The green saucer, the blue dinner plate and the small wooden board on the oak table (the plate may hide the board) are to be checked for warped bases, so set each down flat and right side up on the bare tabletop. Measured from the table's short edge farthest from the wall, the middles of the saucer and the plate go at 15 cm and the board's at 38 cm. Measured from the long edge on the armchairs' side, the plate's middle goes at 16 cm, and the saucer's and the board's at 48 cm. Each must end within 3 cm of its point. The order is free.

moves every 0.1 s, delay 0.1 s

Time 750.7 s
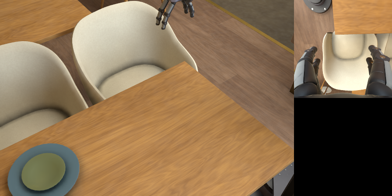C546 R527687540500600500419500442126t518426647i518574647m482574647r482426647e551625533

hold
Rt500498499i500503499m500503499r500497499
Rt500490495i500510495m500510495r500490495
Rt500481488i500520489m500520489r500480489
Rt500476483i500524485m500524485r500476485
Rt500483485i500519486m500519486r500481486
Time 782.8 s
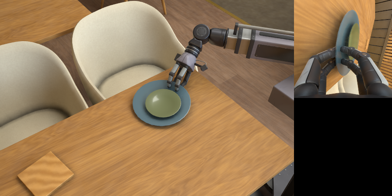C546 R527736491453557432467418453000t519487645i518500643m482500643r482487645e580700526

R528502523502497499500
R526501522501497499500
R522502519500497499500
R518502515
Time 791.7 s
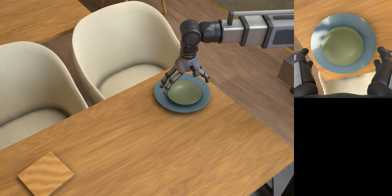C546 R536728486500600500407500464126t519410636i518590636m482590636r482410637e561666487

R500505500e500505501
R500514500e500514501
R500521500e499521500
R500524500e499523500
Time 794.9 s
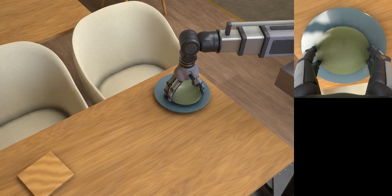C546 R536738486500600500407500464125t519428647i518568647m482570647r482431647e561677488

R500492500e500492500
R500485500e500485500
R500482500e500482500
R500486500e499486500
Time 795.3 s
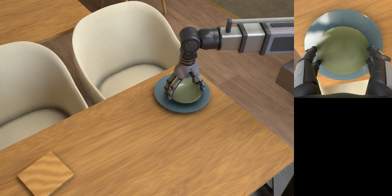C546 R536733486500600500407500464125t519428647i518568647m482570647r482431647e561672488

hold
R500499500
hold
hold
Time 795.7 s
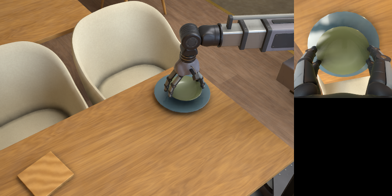C546 R536732486500600500407500464125t519428647i518568647m482570647r482431647e561670488

R502499497
R505499493
R510500486
R514500480
R518500473
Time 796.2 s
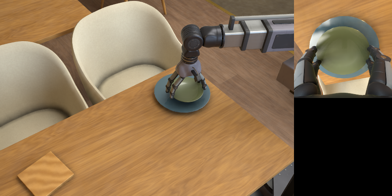C546 R538732483500600500407500464125t519428647i518568647m482570647r482431647e563670485

R522500468
R526500463
R528500461
R528500461
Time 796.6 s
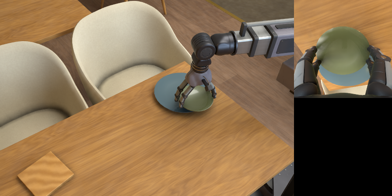C546 R548732468500600501407500464125t519428647i518568647m482570647r482431647e574670471

R527500461
R526500463
R526500463
R525500464
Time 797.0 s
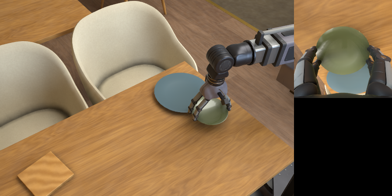C546 R559732454500600501407500464125t519428647i518568647m482570647r482431647e582670462

R524500464t498514504i501476505m501476505r501524505
R525500464
R524500466
R522500468
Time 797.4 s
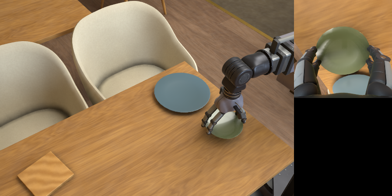C546 R571732437500600501407500464125t519427647i518568648m482570647r482431647e594670447

R520500471
R516500477
R513500482
R509500488i501477504m501476505r501525504
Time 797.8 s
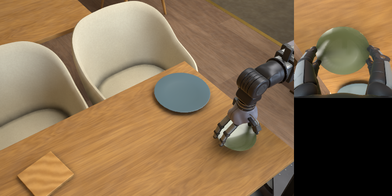C546 R578732426500600501407500464125t519427647i518568648m482570647r482431647e600670439

R506500492
hold
hold
hold
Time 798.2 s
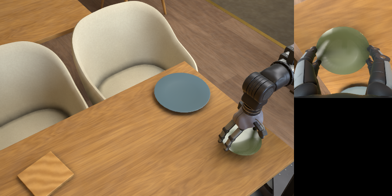C546 R581732423500600500407500464125t519427647i518568648m482570647r482431647e601670437

hold
R500505500e499506500
R500513500e500513500
R500519500e500520500
R500519500e500520500
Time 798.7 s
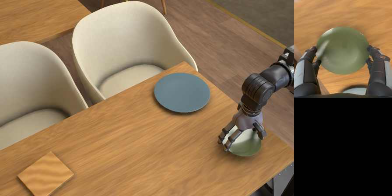C546 R580734423500600500407500464125t519427647i518568648m482570647r482431647e601673437

R500514500e500514500
hold
hold
hold
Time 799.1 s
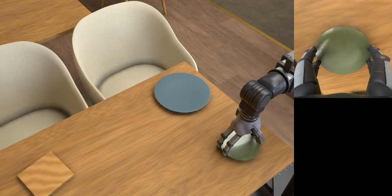C546 R580740423500600500407500464125t519427647i518568648m482570647r482431647e601679437

hold
Rt499512503i501480503m501480504r501521504
Rt500505501i500492502m500492502r500509502
Rt500499500i500501500m500501500r500499500
hold
Rt500499500i500501501m500501501r500499501
Rt500498499i500502500m500501500r500499500
Rt500496498i500504499m500504499r500496499
Rt500490494i500511495m500511494r500489495
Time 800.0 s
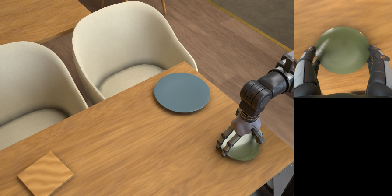C546 R580740423500600500407500464126t519424646i518572647m482574646r482428647e601678437

Rt500489493i500514492m500513492r500486492
hold
Rt500498498
Ri500503498
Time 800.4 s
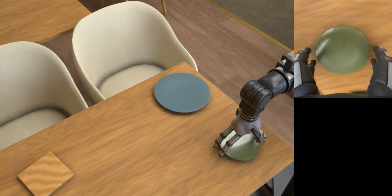C546 R580740423500600500407500464126t519413639i518584641m482585640r482415640e601678437

hold
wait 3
R500499500
R500493500e500493500
R500487500e500487500
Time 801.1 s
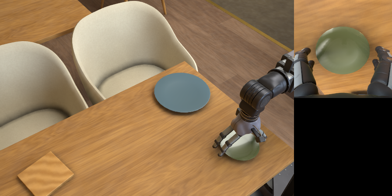C546 R580739423500600500407500464126t519413639i518587639m482587638r482413639e601677437

R500483500e500483500
R500487500e500487500
hold
hold
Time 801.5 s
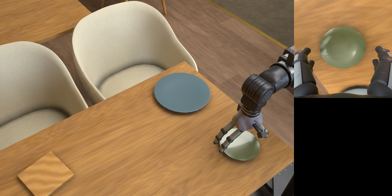C546 R580734423500600500407500464126t519413639i518587639m482587638r482413639e601673437

hold
hold
R495500499500502500500t500498499i500501499m500501499r500499499
R487500498499503500500t500498498i500502498m500502499r500498498
R476500495499505500500
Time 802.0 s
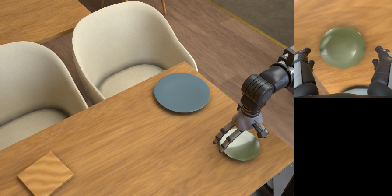C546 R579734423500600500406500465126t519412638i518587639m482588638r482413638e599672437

R467500493499507501500
R457500492499510501500r500499500
R450500491499512501500
R446500490499512501500
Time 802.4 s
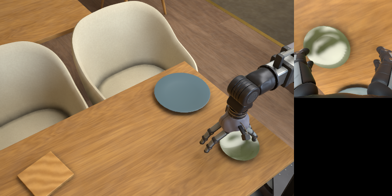C546 R567734420499600499403499474126t519412637i518588637m482589637r482411637e588672435

R446500490498512502500
R446500490498512502500
R447500490498512502500
R446500489498513501500
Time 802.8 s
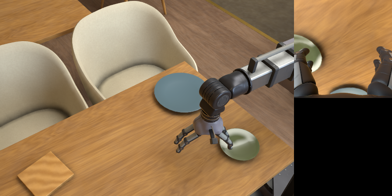C546 R541734415497600496400497494126t519411637i518589637m482589637r482411637e562672429

R446500490498513501500
R446500490498512501500
R446500490498512501500
R446500490498512501500
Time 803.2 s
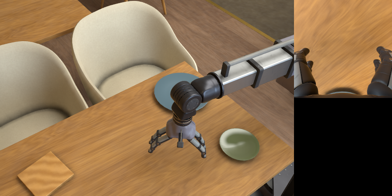C546 R518734411495600494401496513126t519411637i518589637m482589637r482411637e541672425

R447500490498512502500
R446499490497511502500
R447499490497510501500
R447499490497509501500
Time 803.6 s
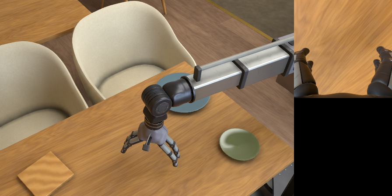C546 R496734406493599492404495529126t519411637i518589637m482589637r482411637e521672422

R446500490497509502500
R447499490497508502500
R447499490497508502500
R446499490497508501500
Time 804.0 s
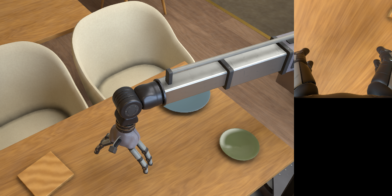C546 R473733402490599489409495541126t519411637i518589637m482589637r482411637e500672418

R446499490497508501500
R446498490497508501500
R447498490497508502500
R446499490497508502500
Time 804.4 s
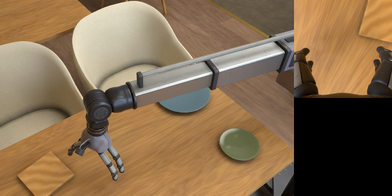C546 R454733398488598486414496550126t519411637i518589637m482589637r482411637e484672416

R447499490496508501500
R446499490496508501500
R448498491496508501500
R454498491497507501500
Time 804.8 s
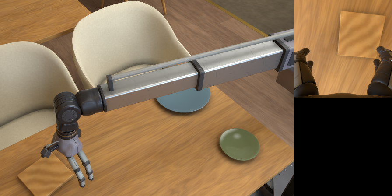C546 R428732393484597482421498562126t519411637i518589637m482589637r482411637e459673412

R461498493498506501500
R472499495498504501500
R482499497
R492500499499501500500
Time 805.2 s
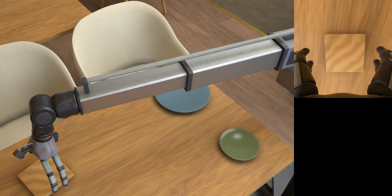C546 R414732390482596481426500567126t519411637i518589637m482589637r482411637e449672410

hold
R500499500
hold
hold
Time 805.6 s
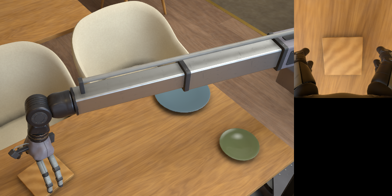C546 R412732390482596480427500568126t519411637i518589637m482589637r482411637e447672410

hold
R500503500
R500509500e501509500
R500517500e501517500
R500520500e501520500
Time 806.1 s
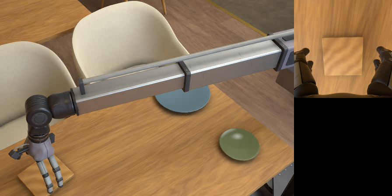C546 R412734390482596480427500568126t519411637i518589637m482589637r482411637e447676410

R500518500e501518500
R500510500e501510500
hold
hold
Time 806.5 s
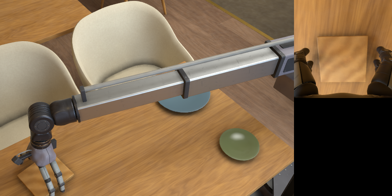C546 R412740389482596480427500568126t519411637i518589637m482589637r482411637e447681410

Rm500497503r500504503
Rm500493505r500507505
Rm500485507r500515507
Rm500485507r500515507
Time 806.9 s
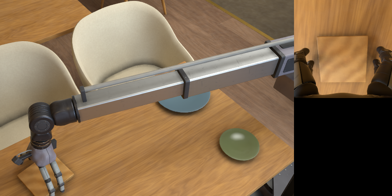C546 R412740390482596480427500568126t519411637i518589637m482585641r482415641e447681410

Rm500485506r500515506
Rm500484505r500516505
Rm500484505r500516505
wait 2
R500498500
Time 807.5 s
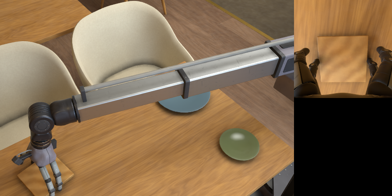C546 R412740390482596480427500568126t519412637i518589637m482573646r482426645e447681410

R500493500e501492500
R500487500e501487500
R500485500e501485500
R500490500e501490500
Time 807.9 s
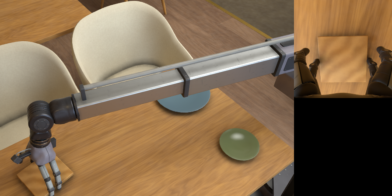C546 R412736390482596480427500568126t519412637i518589637m482573646r482426646e447676410

hold
hold
R505500500
R510500500
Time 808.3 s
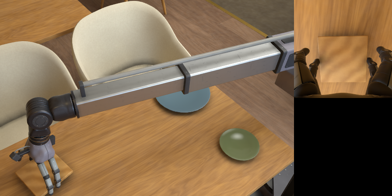C546 R412735389482596480427500568126t519412637i518589637m482573646r482426646e447676410

R518499500
R525499500
R535500499
R543500498
